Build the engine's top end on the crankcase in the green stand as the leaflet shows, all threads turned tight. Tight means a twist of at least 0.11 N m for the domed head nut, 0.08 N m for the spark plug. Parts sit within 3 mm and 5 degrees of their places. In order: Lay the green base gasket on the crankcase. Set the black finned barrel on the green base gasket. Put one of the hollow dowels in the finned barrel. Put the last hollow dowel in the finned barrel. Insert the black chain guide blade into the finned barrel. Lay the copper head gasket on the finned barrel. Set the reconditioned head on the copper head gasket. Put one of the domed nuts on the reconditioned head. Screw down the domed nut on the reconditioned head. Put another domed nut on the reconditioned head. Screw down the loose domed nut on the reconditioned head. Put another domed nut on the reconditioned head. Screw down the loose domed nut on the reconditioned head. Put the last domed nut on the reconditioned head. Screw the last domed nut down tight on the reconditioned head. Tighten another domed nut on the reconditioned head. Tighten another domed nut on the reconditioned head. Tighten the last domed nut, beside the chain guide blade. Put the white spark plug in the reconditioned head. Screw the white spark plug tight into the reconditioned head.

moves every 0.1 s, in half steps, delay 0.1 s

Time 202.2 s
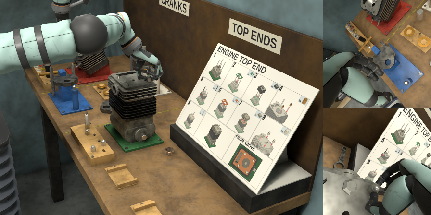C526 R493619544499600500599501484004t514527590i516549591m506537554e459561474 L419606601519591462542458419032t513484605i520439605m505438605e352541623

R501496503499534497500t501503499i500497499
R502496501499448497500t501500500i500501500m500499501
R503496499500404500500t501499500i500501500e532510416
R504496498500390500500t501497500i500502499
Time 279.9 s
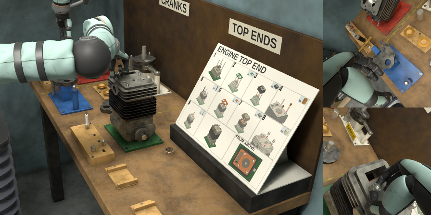C526 R469620553499600499570501571003t514528590i515550591m506536556e462571460 L419606601519591462542458419032t513484605i520439605m505438605e352541623

R499496497501610498500t501508496i501492496
R498496499498608499500t501503499i501498499m500500501
R498496499498602499500t501501500i500501500
R498496499499564497500t502500500i500502500
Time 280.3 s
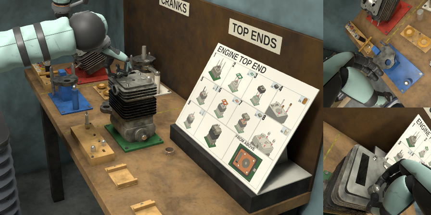C526 R469620552499600500600501497004t512526590i515549591m506536555e458561478 L419606601519591462542458419032t513484605i520439605m505438605e352541623

Rt502499499i499503500
R501498498500504500500t502498500i499504500
Rt502496500i499504500
Rt502497499
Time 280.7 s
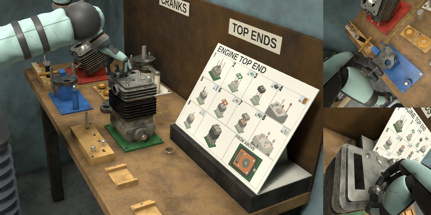C526 R468620553501600500598500478008t513524590i515553591m506536556e454557485 L419606602519591462542458419032t513484605i520439605m505438605e352541623

R499496497t502497499
R498496499499500502500
R497498498499492502500t500501500i500501500m500500501
R498498496499458502500i500502500m500500503
